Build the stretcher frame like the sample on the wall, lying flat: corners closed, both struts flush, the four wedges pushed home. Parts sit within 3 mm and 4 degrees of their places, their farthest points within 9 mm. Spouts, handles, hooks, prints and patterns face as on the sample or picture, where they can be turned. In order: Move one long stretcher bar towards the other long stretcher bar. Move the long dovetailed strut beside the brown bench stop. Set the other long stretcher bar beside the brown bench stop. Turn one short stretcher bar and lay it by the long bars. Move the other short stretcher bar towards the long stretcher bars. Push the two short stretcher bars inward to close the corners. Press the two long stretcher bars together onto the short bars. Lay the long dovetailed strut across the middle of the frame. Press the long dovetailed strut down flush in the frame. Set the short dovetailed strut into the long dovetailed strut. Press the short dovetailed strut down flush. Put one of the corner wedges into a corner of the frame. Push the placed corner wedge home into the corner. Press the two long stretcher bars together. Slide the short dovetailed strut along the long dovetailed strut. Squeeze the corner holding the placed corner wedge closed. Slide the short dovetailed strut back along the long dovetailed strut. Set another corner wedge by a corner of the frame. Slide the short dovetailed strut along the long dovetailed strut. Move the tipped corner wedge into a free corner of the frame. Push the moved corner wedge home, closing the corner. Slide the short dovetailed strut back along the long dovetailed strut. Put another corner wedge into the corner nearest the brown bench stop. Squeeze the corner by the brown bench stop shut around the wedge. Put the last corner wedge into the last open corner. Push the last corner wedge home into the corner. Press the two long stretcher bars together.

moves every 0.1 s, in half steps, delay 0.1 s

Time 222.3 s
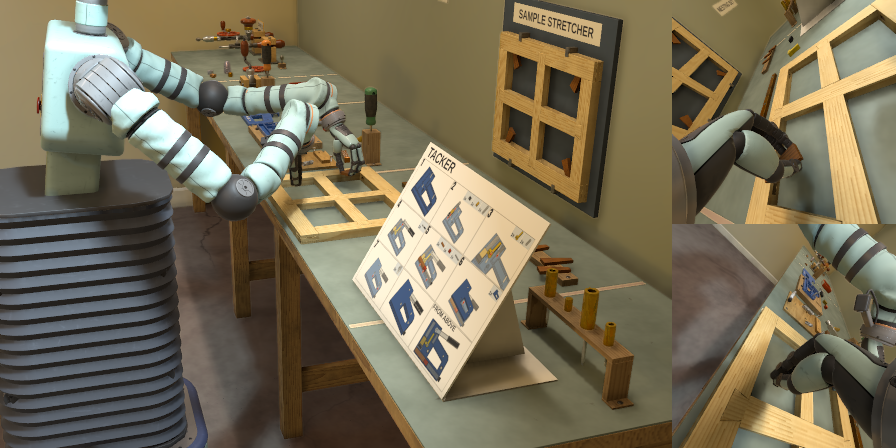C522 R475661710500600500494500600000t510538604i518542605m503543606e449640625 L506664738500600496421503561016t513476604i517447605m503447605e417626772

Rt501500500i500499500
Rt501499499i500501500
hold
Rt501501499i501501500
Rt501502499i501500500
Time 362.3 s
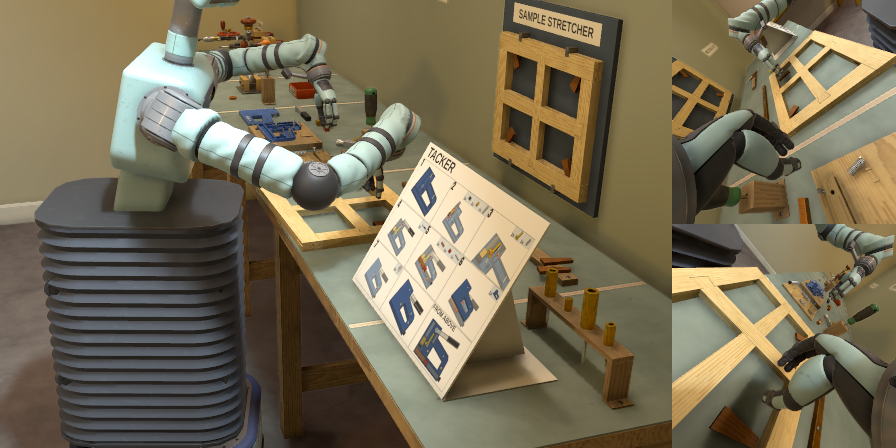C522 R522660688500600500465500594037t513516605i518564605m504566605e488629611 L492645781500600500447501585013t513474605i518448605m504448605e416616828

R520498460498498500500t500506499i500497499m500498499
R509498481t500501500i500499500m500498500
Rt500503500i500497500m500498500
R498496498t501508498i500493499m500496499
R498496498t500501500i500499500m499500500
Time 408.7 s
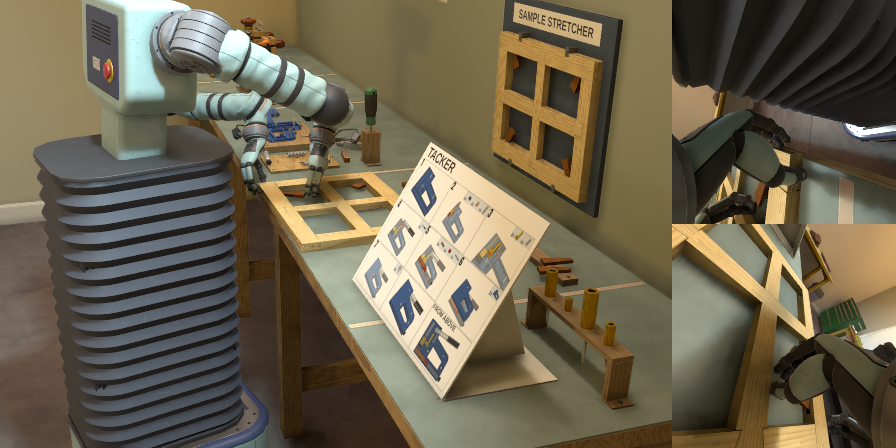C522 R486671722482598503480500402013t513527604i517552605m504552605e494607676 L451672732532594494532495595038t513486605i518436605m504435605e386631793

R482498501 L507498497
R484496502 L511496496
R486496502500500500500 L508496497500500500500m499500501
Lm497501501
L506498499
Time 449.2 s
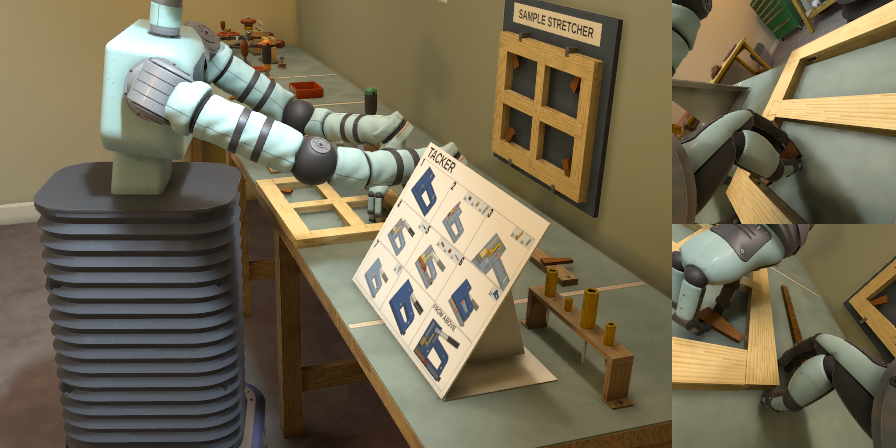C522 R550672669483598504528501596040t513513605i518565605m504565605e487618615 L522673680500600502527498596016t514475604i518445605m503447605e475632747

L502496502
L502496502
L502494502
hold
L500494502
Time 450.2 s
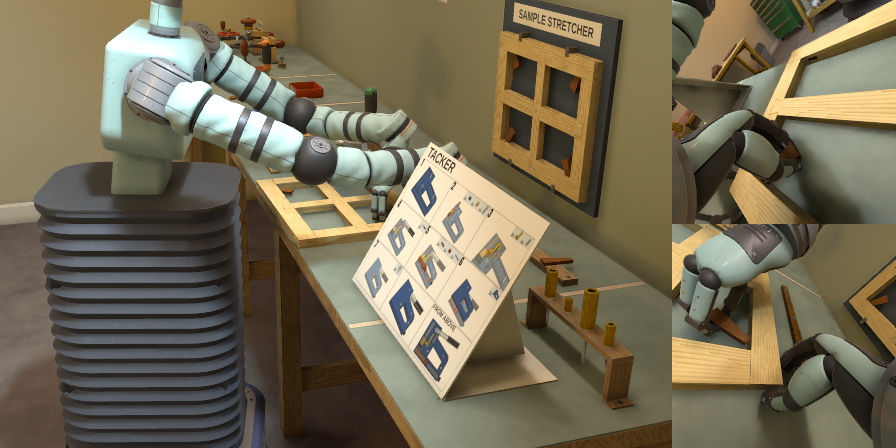C522 R550672669483598504528501596040t513513605i518565605m504565605e487618615 L524672681500600502527498596016t513475604i519446604m503447605e476631746

L500500498
hold
L498498500
hold
hold
R494496501 L504496501t503476491i499514495m500508497
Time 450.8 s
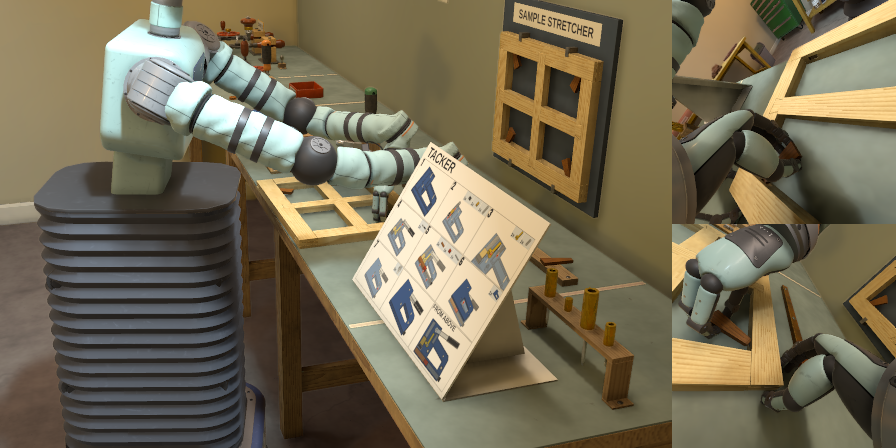C522 R550672669483598504528501596040t513513605i518565605m504565605e487618615 L525673681500600502527498596016t513475604i519446604m503447605e476630746

R490496501 L508496501t503473489i498516494m500509496
L506496501i498517494
hold
R494498501i501498500
Ri501497500
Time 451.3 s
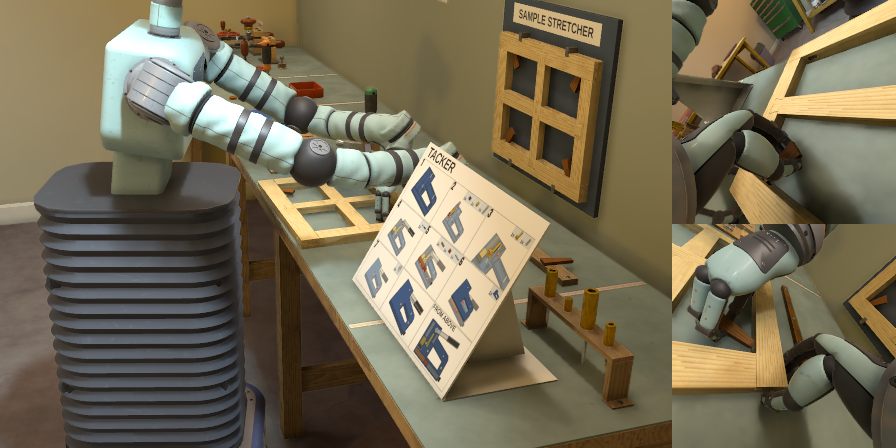C522 R550672669483598504529501596041t513513605i517567605m504565605e487618614 L526673681500600502527498596016t514474604i518446605m503447605e477630745

L498496502
L492496503
Ri502497500 L487496504
hold
hold
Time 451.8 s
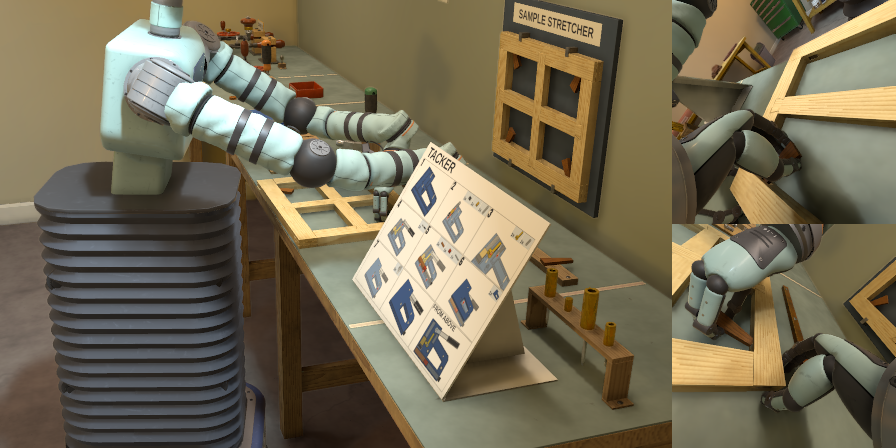C522 R549672670483598504529501596040t513513605i518565605m504565605e487618614 L525672681500600502527498596016t513474604i517445605m502447605e476630746

hold
Ri500499500
L498498500t502479492i500514495m501507497
Ri499499500 Lt500493498i500505499m500502499
Lt500501500i500499500m500499500
Lt500501500i500499500m500499500
Lt500501500i500498500m500498500
Lt500502500i500498500m500498500
Lt500506500i500494500m500494500
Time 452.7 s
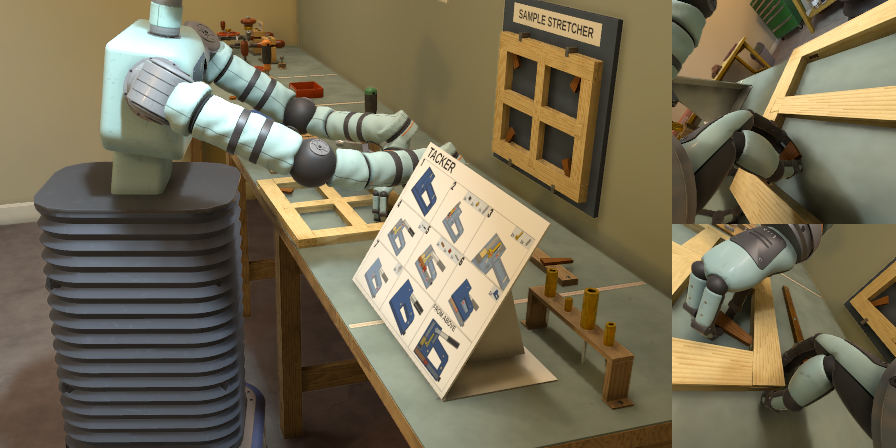C522 R549672670483598504528501596039t513513605i518564605m504565605e487618614 L525673681500600502527498596021t513477605i518443605m502445605e476630746

Ri500500501 Lt500506500
Ri500501500 Li500497500m501496500
Lt500502500i500501500
Li500501500
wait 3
L496494501t500499500
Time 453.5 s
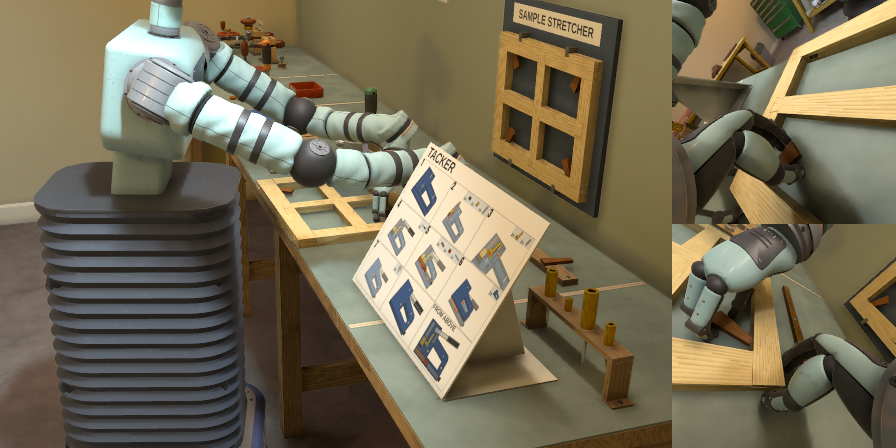C522 R549672670483598504528501596040t513513605i518565605m504565605e487618614 L525673681500600502527498596031t513483605i518439605m503439605e476631746

L492484503
L487474504500500498500t500497500i500502500m500502500
R499496504 L482470510497498493500t500496499m500501500
R503496507 L478474515494494487500t501488498i500507499m500503500
L477478517494494485500t500496500i500504500m500504500
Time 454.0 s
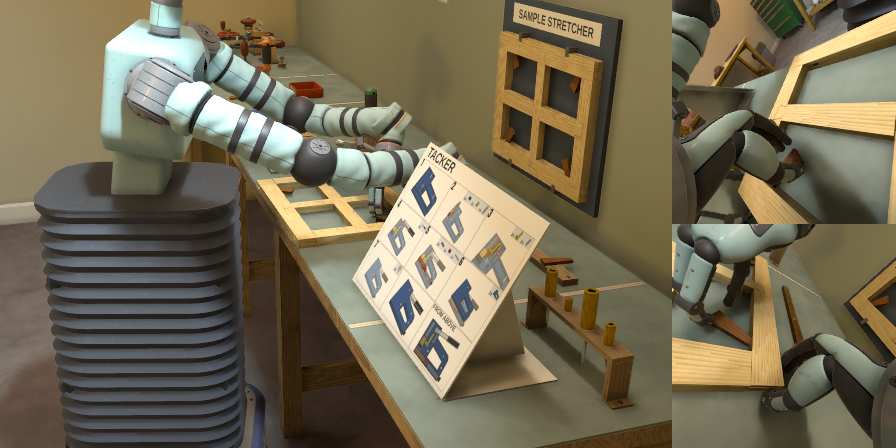C522 R550672670483598504528501596040t513513605i518565605m504565605e487618615 L522668682504600501526498597027t513480604i518441605m503440605e475631750

L479480517494494485500i500504500m500504500
L482482512494496487500t499500501i500503501m500504500
R498496498 L487486508496498489500i500502500
L493492505499498494500t500493498i500504499m500502499
Lt500499500i500502500m500501500
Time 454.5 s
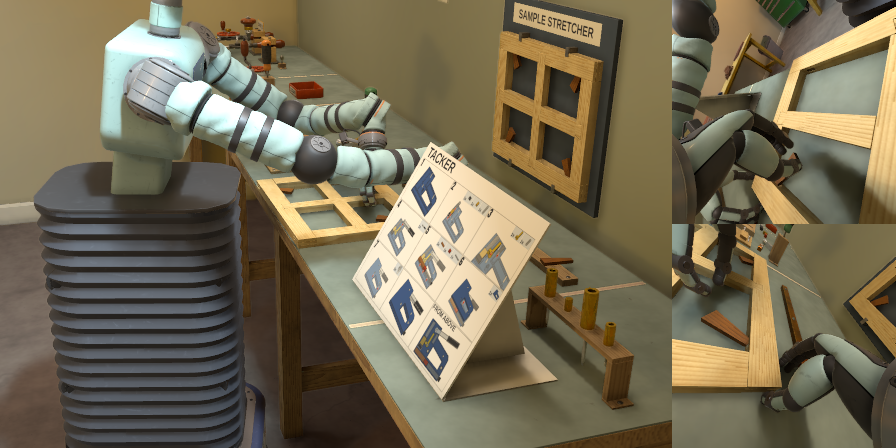C522 R550672670483598504528501596040t513513605i518565605m504565605e488618616 L518664686517598496521500598016t513475604i518447605m503446605e469635760

Lt500494499i500504499m500502500
Lt501486495i500510497m500505499
L498498500t500501501i500499501m500501501
R492496501 L496510501m500500501
R490496501 L496522501i500494502
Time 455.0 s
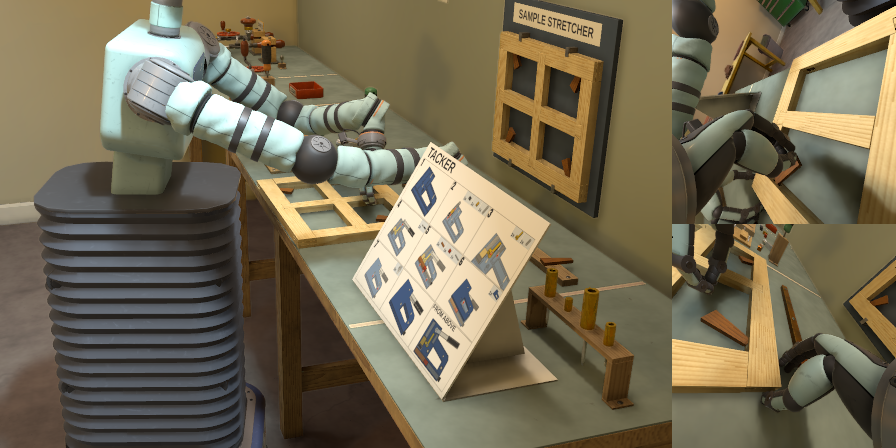C522 R550672670483598504528501596040t513513605i518565605m504565605e488617616 L518664686517598496521500598004t513467603i518452605m503449605e469636760

L498524502i500498500
R494496499 L498524502t500502500
L498524502
L498518500
L504508499
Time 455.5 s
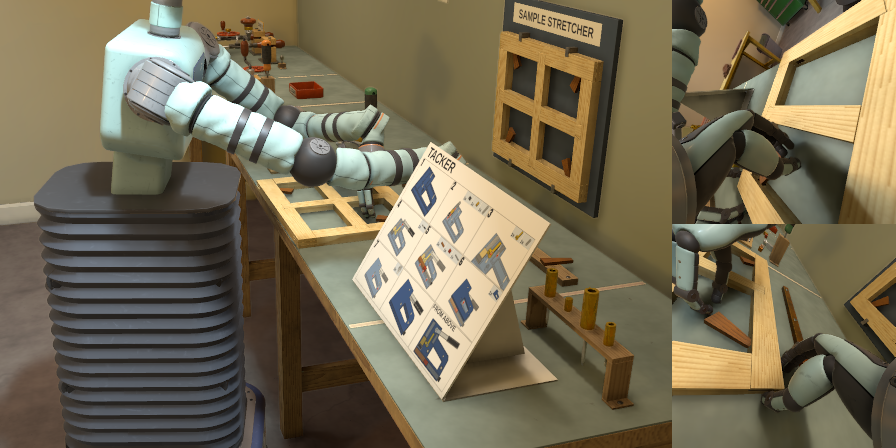C522 R549672670483598504529501596040t513513605i518565605m504565605e487618615 L518672686517599496521500598013t513473605i518448605m503448605e466639759

L510500498
R492496501 L515496496
R486496502 L515496496
Rt500501500
R490498502t501502500i502499500 Lm499499500
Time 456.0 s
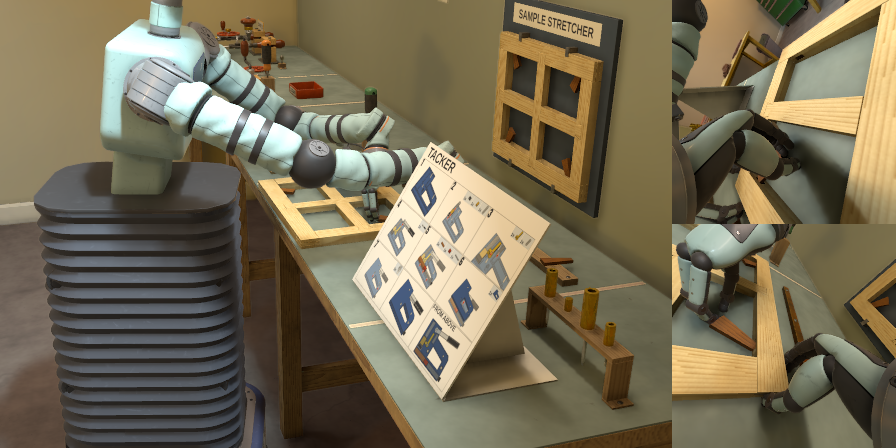C522 R549672670483599504529501596042t511512604i516567605m504565605e487619614 L521673686516599496522500598013t513474604i518448605m504449605e467638757

Rt502509500i502494500m500498500 L504496501
Rt503515498i502490499m500495499 Lm499498500
Rt504519496i502486498m500494498
R487498504t504515497i502489499m500497499 L508496499
R483498506t503509499i503492499m500501500e499500494 L512496498
R483498506t503506500i503493500e501498496 L517494496m497497501
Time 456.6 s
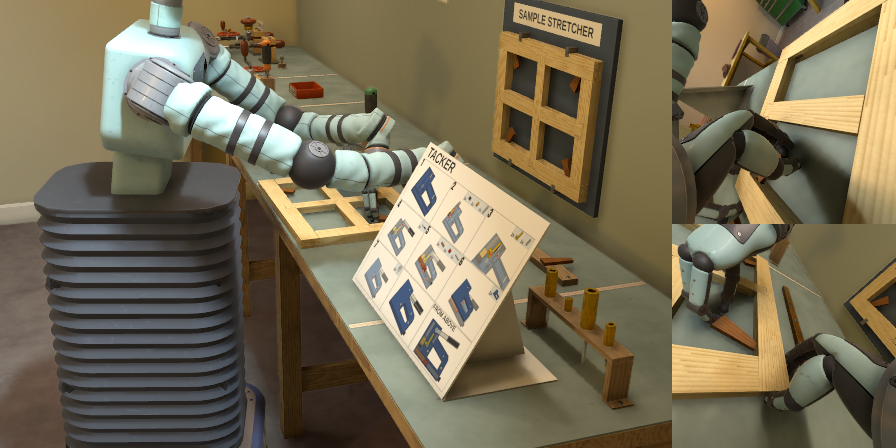C522 R548672670484599504529501596036t510516604i514568605m504560604e487619613 L521673685516599496522500598012t513473604i518448605m505449604e468638757

Rt504504500i504494500m500503501 L519494497m497497502
Rt505503500i504494500 Lm496497502
Rt507503500
Rt507507500i505491500 Lm496499501
Rt508512499i505487500m501498500
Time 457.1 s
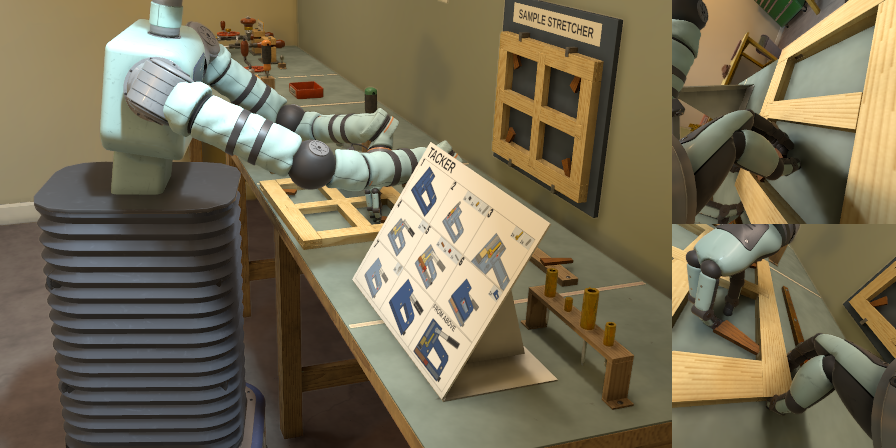C522 R548672670484599504530501595043t505513604i513572605m503564605e487618612 L522673685516599496523500597013t513473604i518448605m505447605e469637756

Rt508520497i505482499m501495499 Lm496500500
R481498507t508522496i504480498m501494499 L516496498m495500500
R476498509 L523494497
Rt509519497i505482498m500496499 L523494497
R496496499500500500500t509516498i505484499 L498496500500500500500m496500501
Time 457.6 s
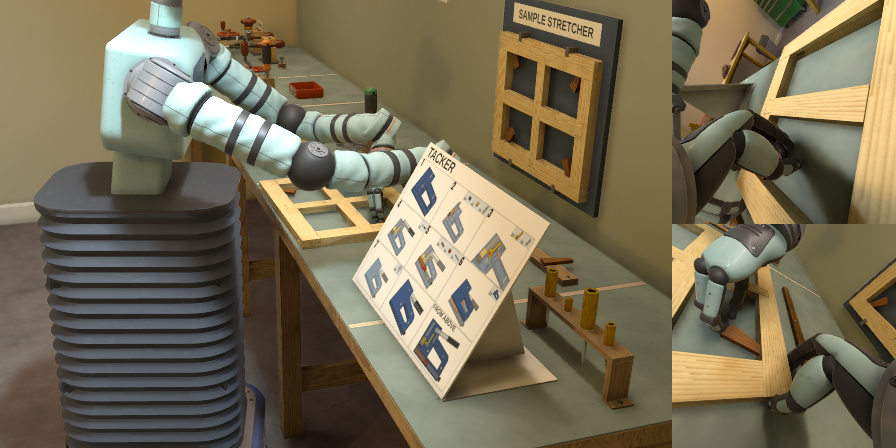C522 R547672670484599504531501595041t504515604i512572605m503563605e486619611 L524673685516599496523500597013t513473604i518448605m504447605e469637755

R498496500m501497499
hold
Rt504514497
hold
Rt503513498i502486499
Rt503506499i502490499m500502500 L506496501
R490496502t503503500i502491500m500503501 L510496499m499498500
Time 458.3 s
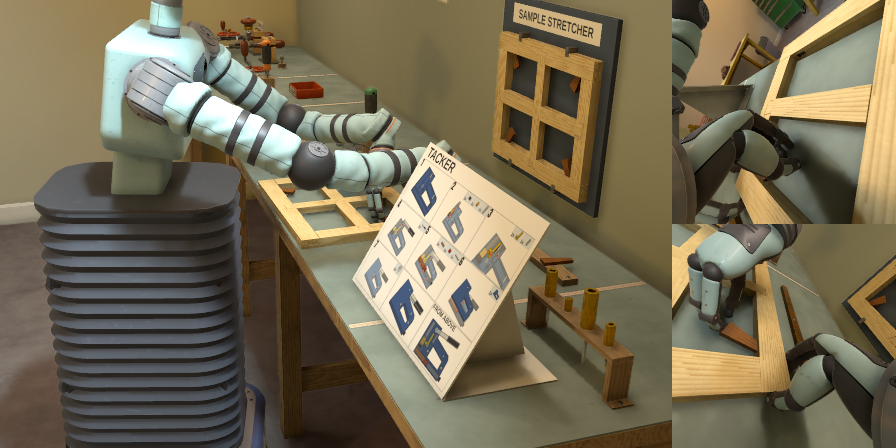C522 R548672670484599504531501595037t508516604i515571605m504560604e486619611 L523673685515599496524500597012t513473604i518448605m501449605e469637755

Rt503502500i503492500m500503501 L514496498
Rt504502500i503492500 L518496499m499498500
Rt506504500i503491500 L516496498m499498501
Rt506509499i504488500m500499500 Lm500498501
Rt507515498i504485499m500498499
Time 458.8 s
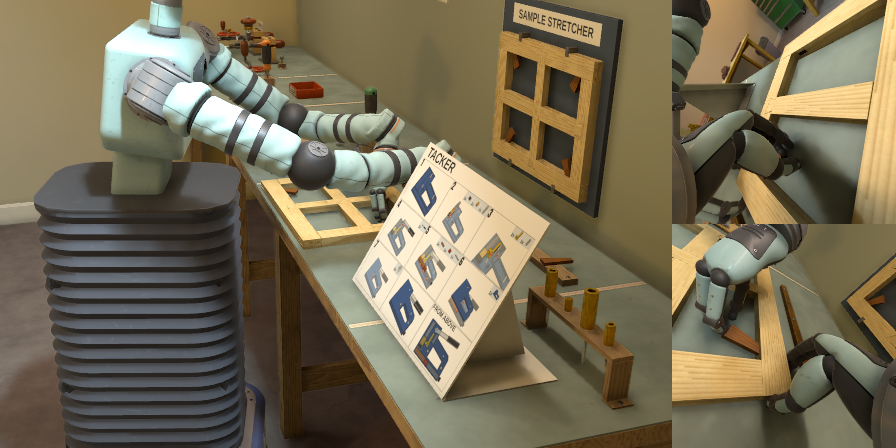C522 R548671670484599504532501595042t506513604i513573605m503563605e486619610 L525673684515599496524500597013t513473604i518448605m503448605e471636753

Rt507517497i504483498m500497499
Rt507516498i504484499
Rt507514498i504486499m500499500 L510496499
R485496508t507512498i504487499 L514496498
Rt507510499i504488499m501501500 L516496498
R485498508t507509499i504488500 L519496497
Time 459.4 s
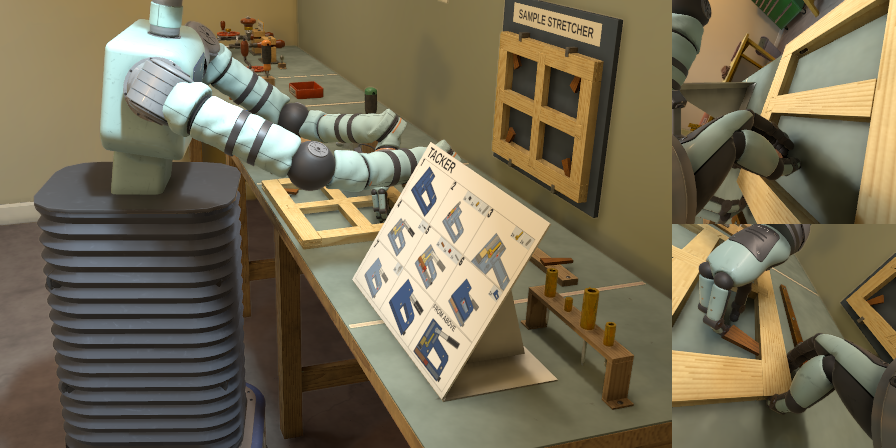C522 R548671669485599504532501595040t506514604i513572605m503562604e486619610 L526673684515599496524500597013t513473604i518448605m505448605e471635753

Rm501500500 L519496497m497498501
Rt507510499
Rt508514498i505485499m501498500
Rt508517498i505483499m501497500 Lm496498502
hold
R496496499500500500500t508516498 L498496500500500500500i500499500
hold
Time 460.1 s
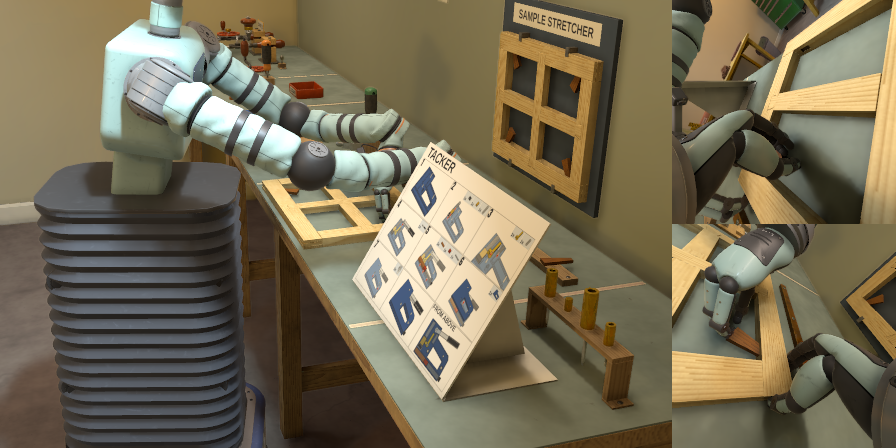C522 R549671669485599504533501595040t505515604i513572605m503562605e486619610 L528673684515599496524500597012t513473604i518448605m504449605e472635751

Lm497497501
hold
hold
R491496505t505510499i502487499m500501500 L508496499
Rt504507499i502490499m500502500 L514496498m498496501
Rt504504500i503491500 L516496498
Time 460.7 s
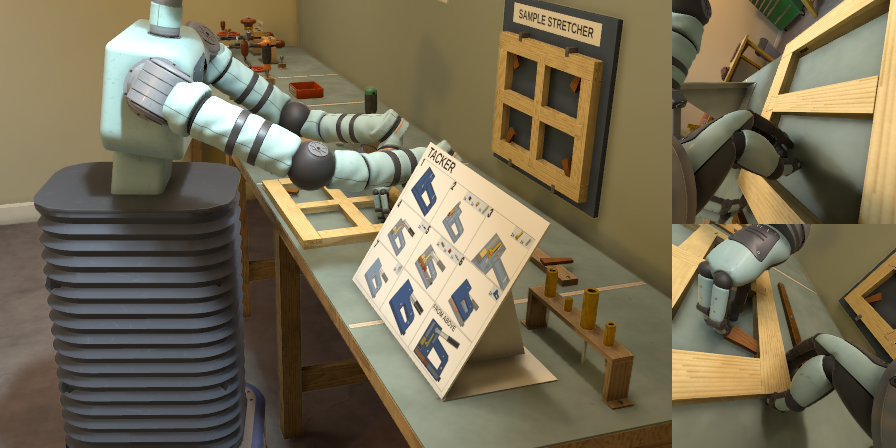C522 R549671669485599504534501594038t507515604i515571605m504561605e487618610 L527673683515599496525500597013t513473604i518447605m502449605e472635751

Rt506503500i504492500m500502500 L518496499
Ri504491500 L521496497i500501500m498496502
Rt508508500i504488500m501500500 L521496497m499496502
Rt508515498i504484499m501497499 L523496497
Rt509523496i504479498m501494499 L521496497
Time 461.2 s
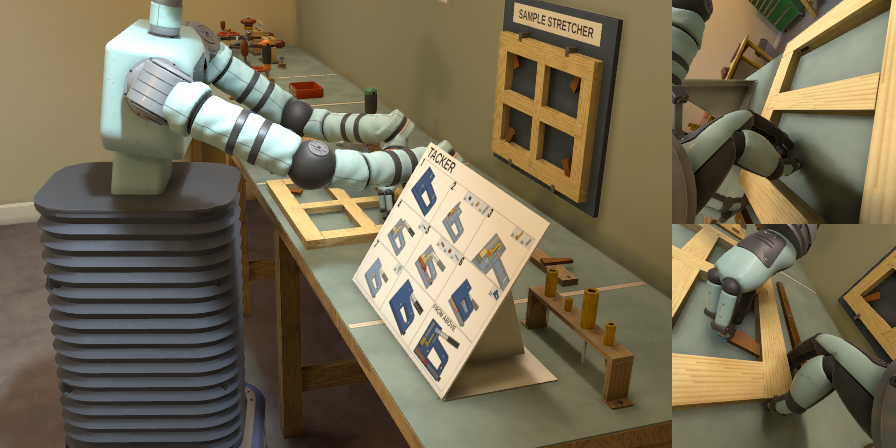C522 R550671668485599504534501594044t505512604i513574605m503564605e487618611 L530673683514599496526501597013t513473604i518448605m504447605e474633749

Rt509525495i504478498 L516496498
Rt510524495 Li500499500
R496496499500500500500t510522496i505480498 L498496502500500500500m497498501
Rt510521496 Lm496498501
Lm496499501
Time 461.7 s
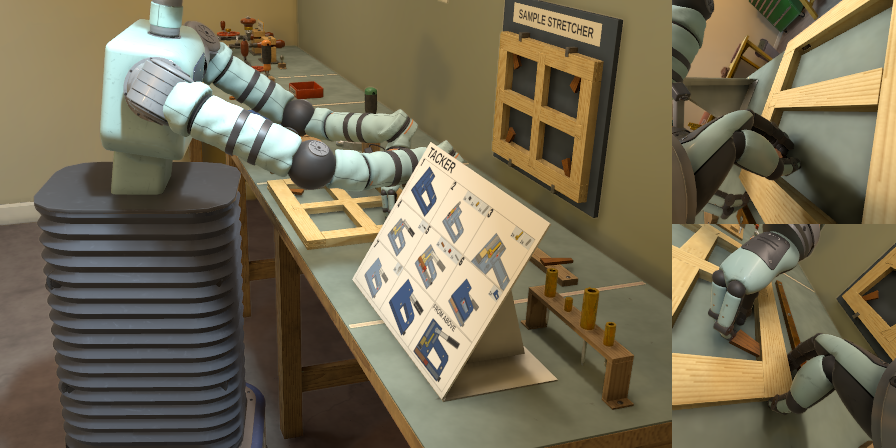C522 R550671668485599504535501594041t504515604i512572605m503563605e487618610 L531673683514599496526501596014t513473604i518448605m505447606e474632748

L502496498
hold
Rt505516497i503484499m500498500
R495496505t502507499i501493500m500499500 L498496502m498498501
R501496504t500499500i500501500m500501500 L487496504
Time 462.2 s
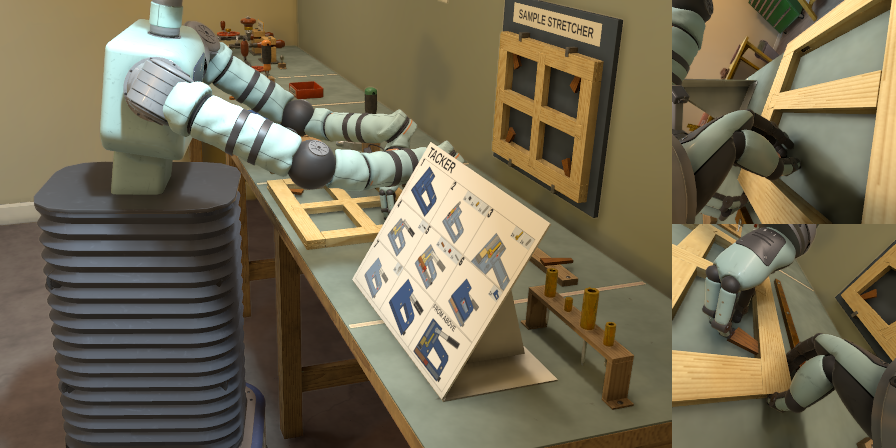C522 R551671668486599504536501593037t507516604i514571605m503561604e487618610 L530673682513599495527501596013t513473604i518448605m503448605e474632748

R506496503t500499500 L481498507
R508494501t500498500i500502500m500502500 L479498507m500498500
Rt500497500i499503500m500503500 L485496504m502501499
Rt501493500i500505500m500508500
R498486498t503493500i502504500m500509500 L498486500
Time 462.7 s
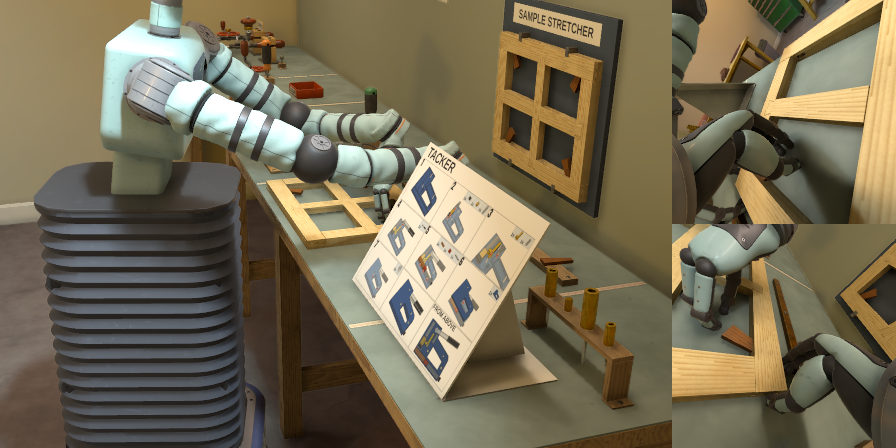C522 R553671668485599504535501594041t507514604i514573605m503562605e488617614 L527673684514599496526501597014t513473604i518448605m502446606e472634752

R498472498t504495500i502501500 L498474500m501501500
R496460499t504497500i503498500 L498462502
R496452501i502497500 L498452500
R496456499i501496501m500501501 L498454500
R496466499 L498466502
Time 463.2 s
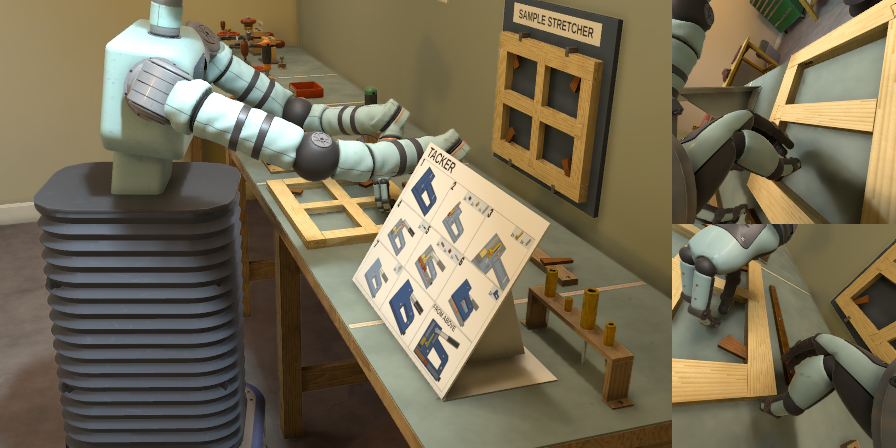C522 R553664668485599504535501594053t512507604i517575605m503571605e489614612 L527665684514599496526501597013t513473604i518448605m503448605e474632753

R496478499i500498500 L498480500
Rt501500501 L498490500
hold
hold
R496476501500500498500 L498480502
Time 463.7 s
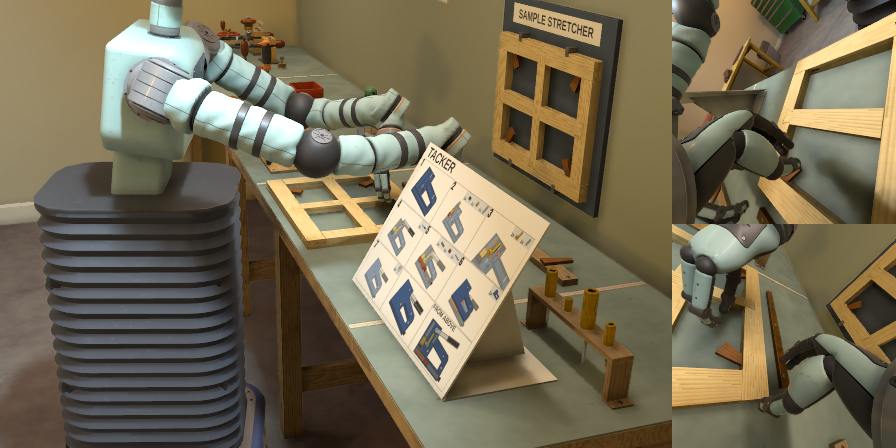C522 R553660668485599504534502594053t512507605i517572605m503572605e489612610 L527661684514599496526501597013t513473604i518448605m503448605e475630754

R496454501 L498460502
R496430499499500496500 L496438499
R496412499499500496500 L496418499
R496400501499500496500 L498408500
R496396499499500494500 L498404500
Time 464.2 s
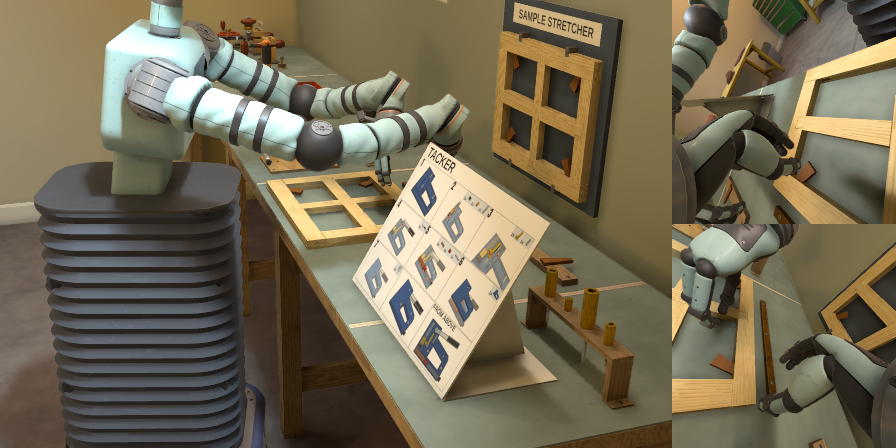C522 R553646668488599503535501594052t513507605i517572605m503572605e490607606 L527648684514599496526500597013t513473604i518448605m503448605e479623756

R496394499499500494500 L498402500
R496396501499500496500e510440501 L498402500
R496396501499500496500 L498402502
R498394500499500494500 L498402502
R496396499499500494500 L498408502e516444490
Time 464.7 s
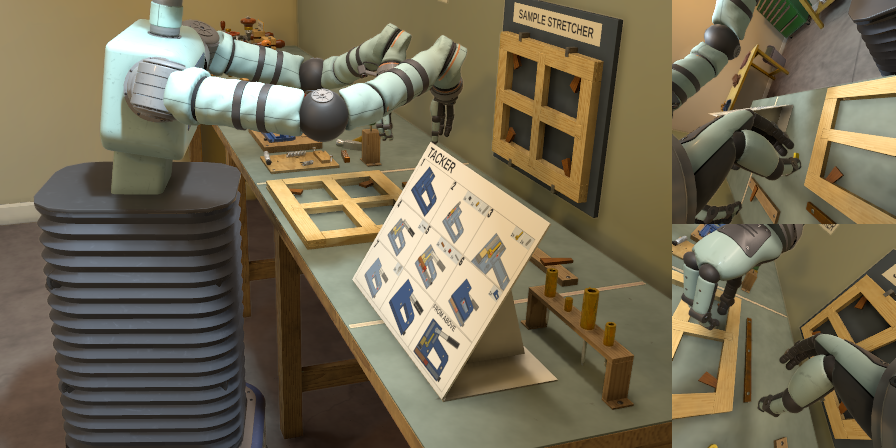C522 R553618668493600502535501594052t513507605i517572605m503572605e492592604 L527622684514599496526500597013t513473604i518448605m503448605e485607757

R496396499499500494500 L496418499e512452488
R491398495499500496500 L496436499
R482402485499500496500 L498456500
R465420464499502496500 L498478500
R450442442499504496500 L498492500
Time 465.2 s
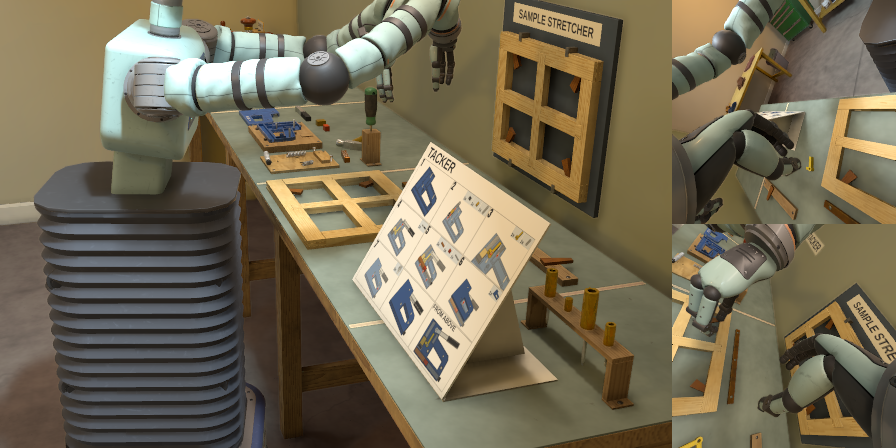C522 R552590666499600500535500594052t513507605i517572605m503572605e492576605 L527603684514599496526501597013t513473604i518448605m503448605e488594755

R440466428500504498500
R433486421500506500500
R431494421500506502500
R433496421500504502500
R432496423500504502500
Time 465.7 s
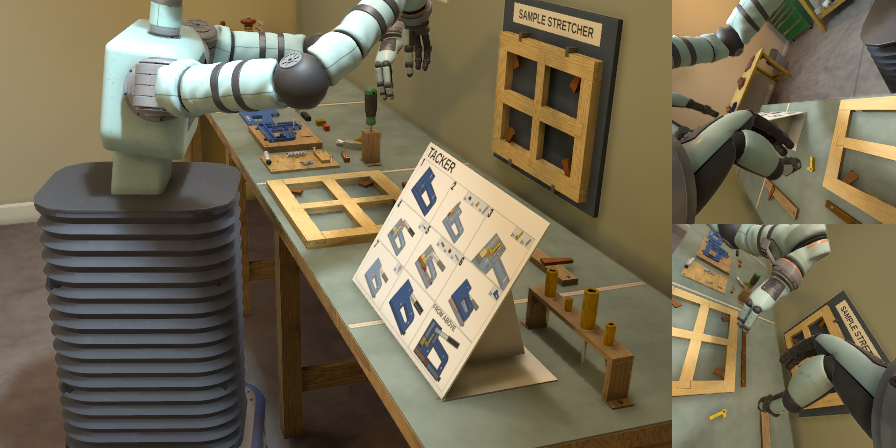C522 R536582647501600500540499592052t513507605i517572605m503572605e482574582 L527602683514599496526501597013t513473604i518448605m503448605e488593755

R432496423500506502500
R430496423500506502500
R432496423499504504500
R436498426499504504500
R439498432500504502500
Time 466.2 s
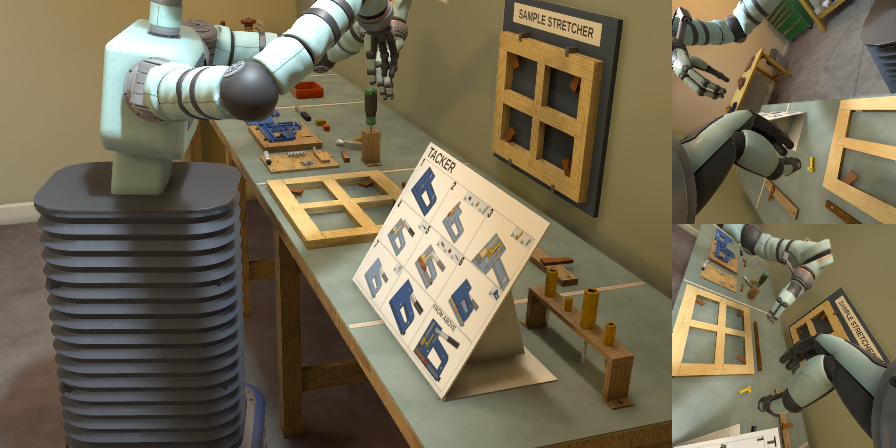C522 R518581626501600500544499590052t513507605i517572605m503572605e462573561 L527602683514599496526501597013t513473604i518448605m503448605e488593755

R453496449500504502500
R468496467
R484498486
hold
R498498502498500500500
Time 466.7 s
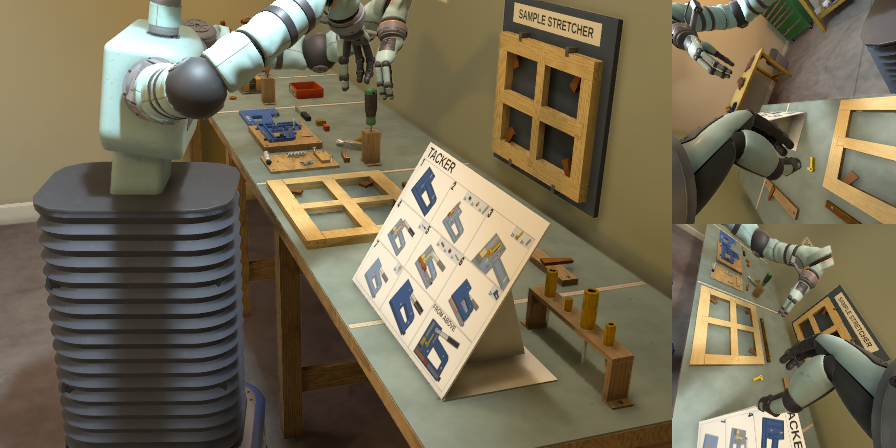C522 R507580614501600501547499588052t513507605i517572605m503572605e446570553 L527602683514599496526500597013t513473604i518448605m503448605e488593755

R498498502
hold
hold
hold
L497498504
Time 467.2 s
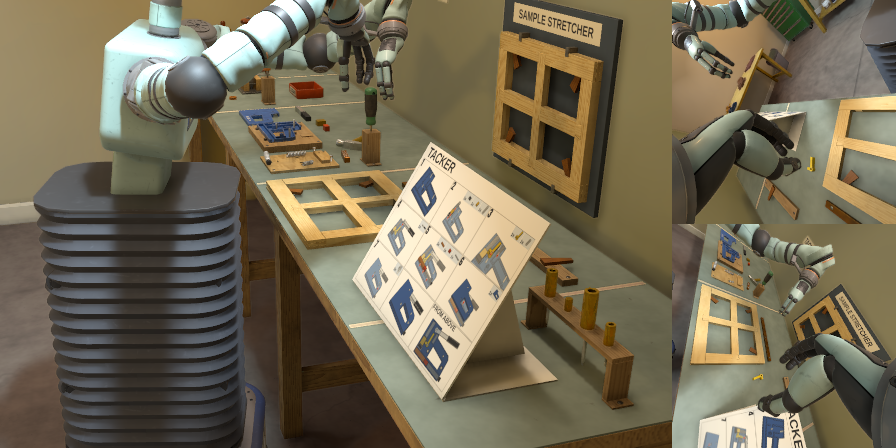C522 R507581613500600500547500588052t513507605i517572605m503572605e446570553 L527602683514599496526500597013t513473604i518448605m503448605e488593755

R497498504
L497496504
R498498502
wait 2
B501497501
B505490503
B510479506
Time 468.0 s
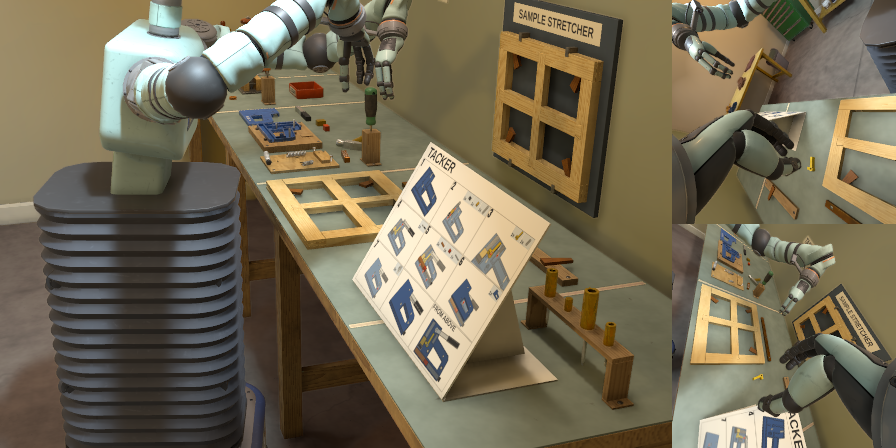C522 R507581613500600500547500588052t513507605i517572605m503572605e447570553 L527602684514599496526501597013t513473604i518448605m503448605e488593755

B514468510
B518458512
B522451514
B525446516
B526444517
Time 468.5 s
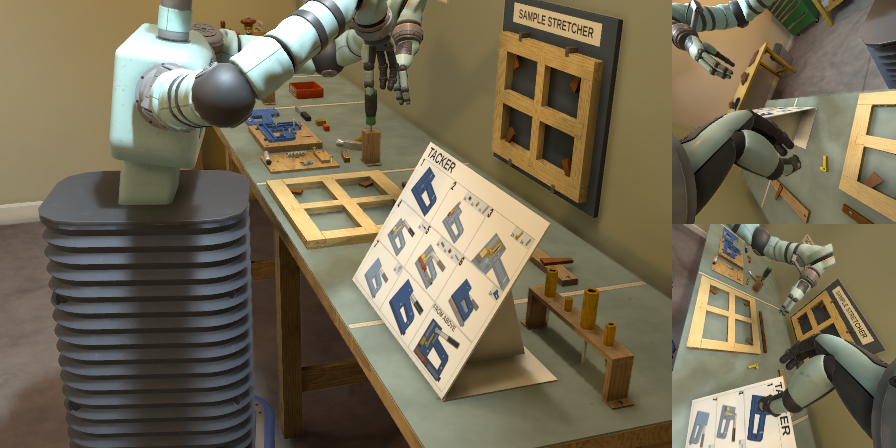C522 R519581599500600500543500590052t513507605i517572605m503572605e461570536 L536602670514599496522501598013t513473604i518448605m503448605e495593740

B526443517
B525445517
B523448515
B520454513
B517462511
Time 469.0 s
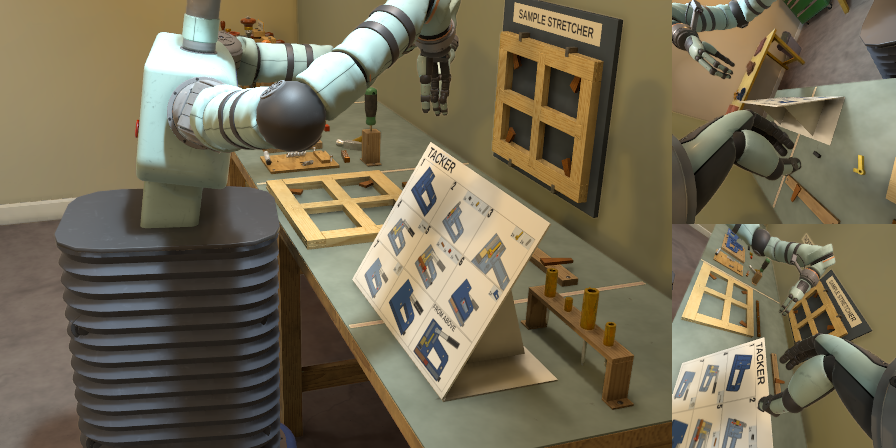C522 R538581579500600500538500593052t513507605i517572605m503572605e485570511 L551602651514599497516500599013t513473604i518448605m503448605e506593717

B513473509
B508483505
B503492502
B502493502
B504484505
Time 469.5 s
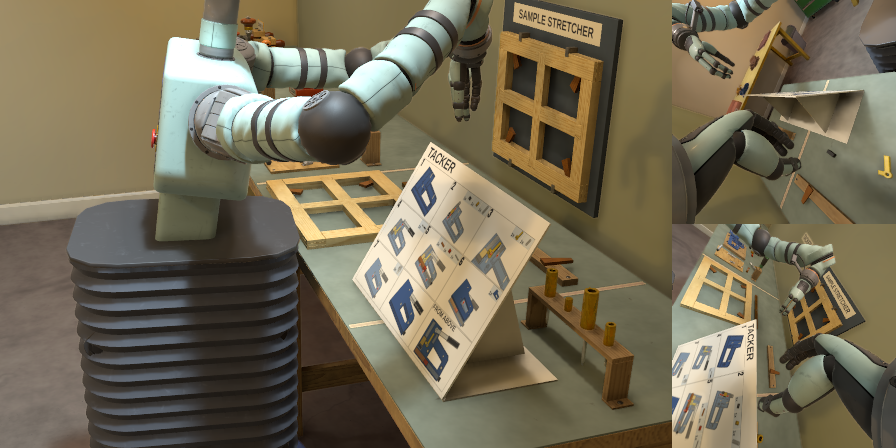C522 R550581568500600500535500594052t513507605i517572605m503572605e497570500 L560602640514599498513500599013t513473604i518448605m503448605e511594707

B508471508
B511460511
B513451513
B515445515
B517441517
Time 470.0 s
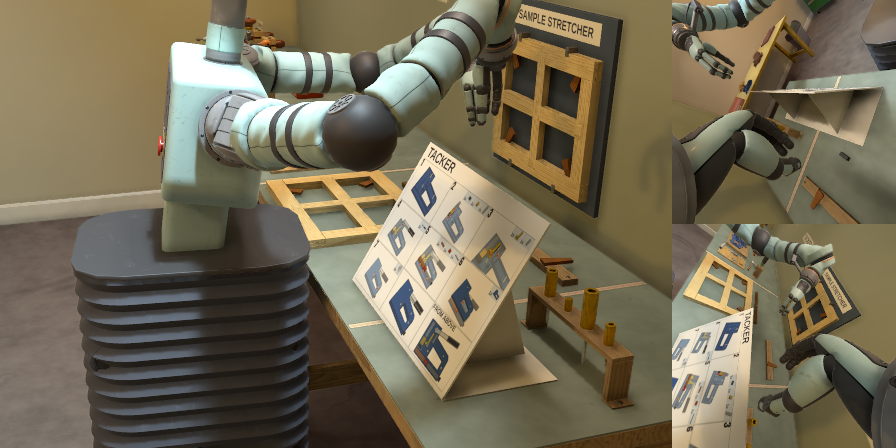C522 R559581556500600500532500595052t513507605i517572605m503572605e508570486 L566602628514599498510501600013t513473604i518448605m503448605e516593692

B517440517
B516441516
B516443516
B515448515
B512455512
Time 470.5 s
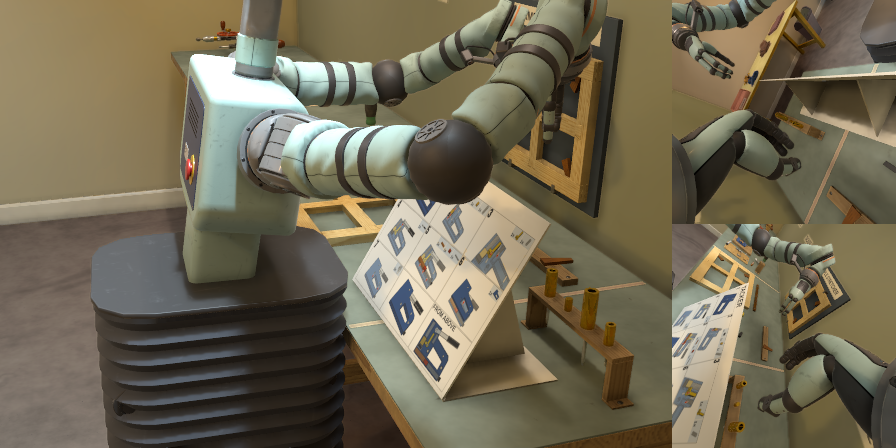C522 R577581533500600500525500597052t513507605i517572605m503572605e531570461 L580602606514599499503500600013t513473604i518448605m503448605e526593668

B509464509
B507475507
B504487504
hold
hold
